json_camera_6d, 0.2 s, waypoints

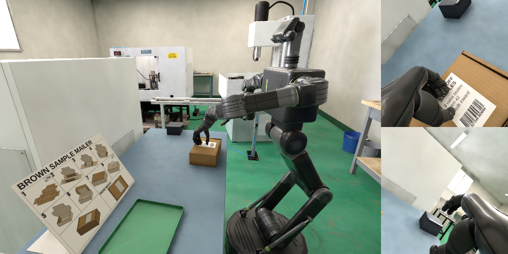R 199 -53 1413, -70 58 42, -66 -75 -8, 71, tips 15 4 124, 24 90 125, 7 91 125, -10 40 66, -22 39 59. L 82 96 1229, 18 92 34, 80 5 -59, 30, tips 15 -24 124, 21 -69 125, 4 -68 124, -12 -70 122, -28 -72 109. Base. Camera 1409, -2 -94 -34
{"right": {"position": [0.199, -0.053, 1.413], "rotation": [-0.269, 0.332, -0.904, -0.660, -0.747, -0.078], "gripper": 0.071, "thumb": [0.015, 0.004, 0.124], "index": [0.024, 0.090, 0.125], "middle": [0.007, 0.091, 0.125], "ring": [-0.010, 0.040, 0.066], "little": [-0.022, 0.039, 0.059]}, "left": {"position": [0.082, 0.096, 1.229], "rotation": [0.565, -0.379, 0.733, 0.804, 0.055, -0.592], "gripper": 0.030, "thumb": [0.015, -0.024, 0.124], "index": [0.021, -0.069, 0.125], "middle": [0.004, -0.068, 0.124], "ring": [-0.012, -0.070, 0.122], "little": [-0.028, -0.072, 0.109]}, "base": [0.000, 0.000, 0.000]}

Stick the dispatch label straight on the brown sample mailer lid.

{"right": {"position": [0.197, -0.052, 1.413], "rotation": [-0.264, 0.330, -0.906, -0.659, -0.748, -0.081], "gripper": 0.072, "thumb": [0.015, 0.003, 0.124], "index": [0.024, 0.090, 0.125], "middle": [0.007, 0.091, 0.125], "ring": [-0.010, 0.040, 0.066], "little": [-0.021, 0.039, 0.059]}, "left": {"position": [0.079, 0.082, 1.187], "rotation": [0.591, -0.372, 0.715, 0.785, 0.065, -0.616], "gripper": 0.039, "thumb": [0.015, -0.020, 0.124], "index": [0.021, -0.074, 0.125], "middle": [0.003, -0.074, 0.125], "ring": [-0.012, -0.074, 0.122], "little": [-0.028, -0.077, 0.109]}, "base": [0.000, 0.000, 0.000]}
